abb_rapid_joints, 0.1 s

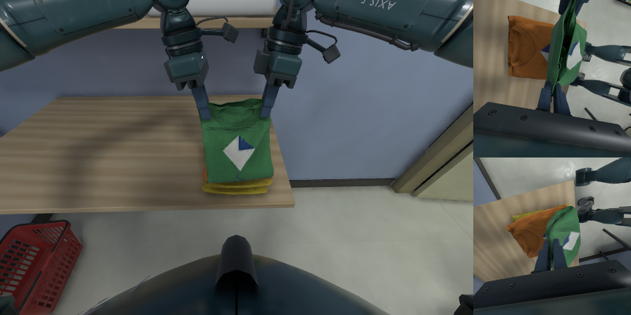R joints 108 25 -91 83 -65 92 -31, 477 -64 981, -8 18 -98, -100 -2 8, 7. L joints 107 27 -89 85 114 -93 -28, 471 68 981, -8 -18 -98, -100 -1 8, 7. Torso joints 268. Base. Head 0 45. Camera 111 0 1198, 71 0 -71, 0 -100 0
T_ROB_R: MoveAbsJ [108.5,25.2,-91.1,82.9,-64.8,92.4,-31.3], vmax, fine, tool0;
T_ROB_R: g_MoveTo 6.7;
T_ROB_L: MoveAbsJ [107.4,26.8,-89.2,85.2,114.0,-92.9,-27.9], vmax, fine, tool0;
T_ROB_L: g_MoveTo 7.1;
Set_torso [268.1];
Set_base [0.0,0.0,0.0];
Set_head [0.0,45.0];

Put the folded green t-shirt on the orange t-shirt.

T_ROB_R: MoveAbsJ [108.3,24.2,-91.2,81.0,-64.5,93.2,-32.0], vmax, fine, tool0;
T_ROB_R: g_MoveTo 5.1;
T_ROB_L: MoveAbsJ [107.2,26.4,-89.2,83.8,114.2,-93.5,-28.8], vmax, fine, tool0;
T_ROB_L: g_MoveTo 5.7;
Set_base [0.0,-0.1,0.0];
